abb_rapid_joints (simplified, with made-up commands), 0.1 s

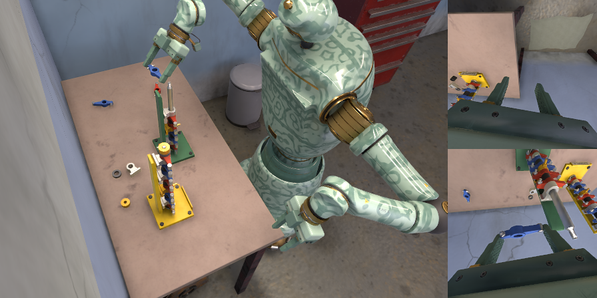R joints 150 55 -116 129 98 -73 85, 539 -194 311, 65 16 -74, -24 97 0, 81. L joints 142 108 -117 138 110 -97 50, 403 403 177, 42 -8 -91, 21 98 1, 55. Torso joints 193. Base. Camera 759 621 1018, -32 -51 -80, -90 44 8
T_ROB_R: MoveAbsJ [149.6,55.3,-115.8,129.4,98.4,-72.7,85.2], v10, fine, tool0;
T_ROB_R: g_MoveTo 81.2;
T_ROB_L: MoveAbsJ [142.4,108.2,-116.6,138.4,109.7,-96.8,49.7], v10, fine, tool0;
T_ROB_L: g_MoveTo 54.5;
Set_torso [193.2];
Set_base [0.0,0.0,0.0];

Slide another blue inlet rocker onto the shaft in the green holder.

T_ROB_R: MoveAbsJ [153.0,46.7,-111.5,125.8,107.2,-82.9,99.2], v400, fine, tool0;
T_ROB_R: g_MoveTo 71.5;
T_ROB_L: MoveAbsJ [142.4,108.2,-116.8,138.3,109.5,-96.6,49.4], v10, fine, tool0;
Set_torso [194.0];
Set_base [0.1,-0.1,0.0];
